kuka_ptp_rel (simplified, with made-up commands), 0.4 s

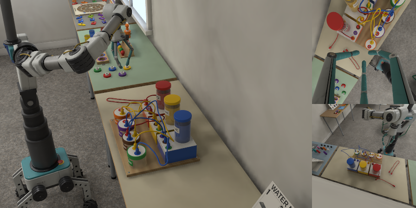R joints 125 59 -98 98 -78 105 48, 499 -295 380, 8 -6 -100, -98 16 -9, 34, tips 0 -24 199, 19 11 199, -20 12 199. Torso joints 311. Base. Camera -43 -1941 1224, 34 77 -54, 91 -42 -3

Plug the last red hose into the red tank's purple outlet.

PTP_REL {A1 -4.27, A2 -7.66, A3 -0.78, A4 0.45, A5 -7.43, A6 -6.16, A7 -25.14}
GRIP(5.2)
SET_thumb({thumb_x 0.0, thumb_y 7.5, thumb_z -2.7})
SET_index({index_x -10.2, index_y -6.0, index_z -2.4})
SET_middle({middle_x 10.4, middle_y -5.6, middle_z -2.4})
